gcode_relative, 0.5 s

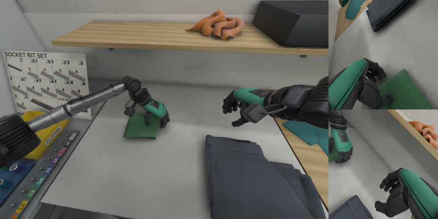R 442 -151 984, 16 5 -99, 93 34 17, 32, tips 15 23 125, 21 70 125, 4 71 125, -13 71 122, -27 72 110. L 503 113 826, 4 17 -98, -8 98 17, 46, tips 15 -16 124, 21 -77 125, 4 -77 126, -13 -77 122, -28 -80 109. Base. Head 8 38. Camera 140 12 1296, 70 11 -71, 14 -99 -2

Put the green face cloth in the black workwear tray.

T1 G91 G1 X0.0 Y0.0 Z0.0 A0.0 B0.0 C0.0 S32.0
T2 G91 G1 X0.2 Y0.9 Z-6.5 A0.0 B0.0 C0.0 S45.3
